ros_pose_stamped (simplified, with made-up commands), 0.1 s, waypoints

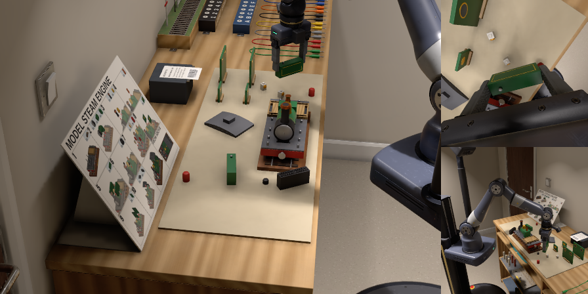R 577 115 968, 1 0 -100, 3 -100 0, 85. Base. Camera -940 1310 1904, 71 -45 -54, -54 -84 0
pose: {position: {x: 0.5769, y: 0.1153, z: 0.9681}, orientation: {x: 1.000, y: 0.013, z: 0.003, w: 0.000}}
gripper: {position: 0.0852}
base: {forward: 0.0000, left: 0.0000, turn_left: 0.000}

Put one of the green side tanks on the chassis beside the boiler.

pose: {position: {x: 0.5267, y: 0.1697, z: 0.9941}, orientation: {x: 0.992, y: 0.125, z: 0.001, w: -0.002}}
gripper: {position: 0.0757}
base: {forward: 0.0004, left: -0.0002, turn_left: 0.000}
